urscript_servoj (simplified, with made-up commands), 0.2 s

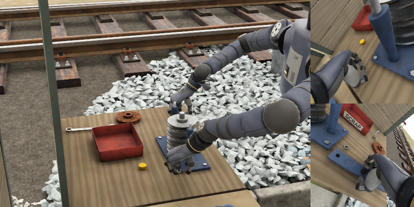R joints 28 66 -52 115 37 -51 42, 486 -290 18, 0 0 -100, 98 19 0, 20, tips 17 21 107, 18 69 108, 6 43 68, -10 40 61, -21 40 54. L joints 89 46 -121 105 41 -37 67, 546 173 31, 0 0 -100, -93 38 0, 5, tips 19 -32 107, 19 -60 108, 6 -45 63, -10 -43 56, -22 -42 51. Torso joints 719. Base. Camera 714 1505 929, -6 -90 -42, -100 7 -1
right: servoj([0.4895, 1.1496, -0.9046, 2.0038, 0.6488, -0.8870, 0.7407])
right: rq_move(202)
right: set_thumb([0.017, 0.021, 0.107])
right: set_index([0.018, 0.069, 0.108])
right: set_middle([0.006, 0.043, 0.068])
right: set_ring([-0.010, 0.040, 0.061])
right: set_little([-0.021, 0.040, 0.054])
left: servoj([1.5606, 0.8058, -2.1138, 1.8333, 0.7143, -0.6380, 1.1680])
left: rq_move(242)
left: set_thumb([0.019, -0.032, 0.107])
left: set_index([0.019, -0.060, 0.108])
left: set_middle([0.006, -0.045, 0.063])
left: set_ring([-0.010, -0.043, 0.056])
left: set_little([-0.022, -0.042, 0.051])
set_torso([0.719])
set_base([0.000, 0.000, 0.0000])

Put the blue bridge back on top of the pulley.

right: servoj([0.5068, 1.1652, -0.8934, 2.0266, 0.6765, -0.9081, 0.7351])
right: rq_move(241)
right: set_thumb([0.018, 0.037, 0.101])
right: set_index([0.020, 0.054, 0.101])
right: set_middle([0.006, 0.043, 0.065])
right: set_ring([-0.010, 0.041, 0.058])
right: set_little([-0.021, 0.041, 0.052])
left: servoj([1.5596, 0.8063, -2.1135, 1.8337, 0.7122, -0.6381, 1.1691])
left: rq_move(255)
left: set_thumb([0.019, -0.038, 0.104])
left: set_index([0.020, -0.051, 0.104])
left: set_little([-0.021, -0.042, 0.051])
set_base([0.000, 0.000, 0.0002])
